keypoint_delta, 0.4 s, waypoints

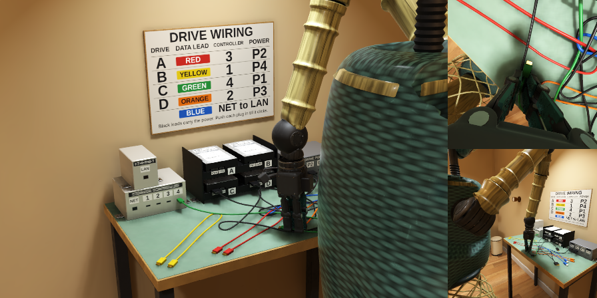R 161 596 1239, 6 100 -4, 45 0 89, 13. Base. Camera 619, -1 30 95, 100 3 0

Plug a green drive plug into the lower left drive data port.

R511410496511501505493501500
